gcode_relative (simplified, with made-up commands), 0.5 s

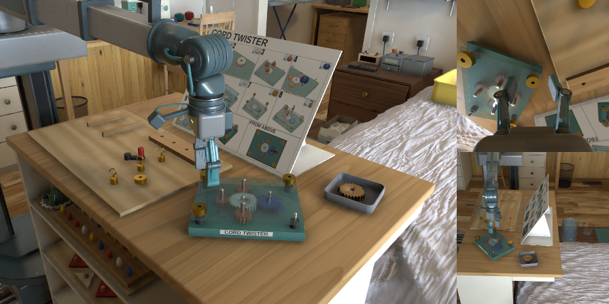R 861 67 57, 0 0 -100, -90 44 1, 60. Base. Camera 1342 -390 430, -61 66 -44, 73 69 2

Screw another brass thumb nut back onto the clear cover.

G91 G1 X0.0 Y0.0 Z0.0 A0.1 B0.1 C64.4 S59.8
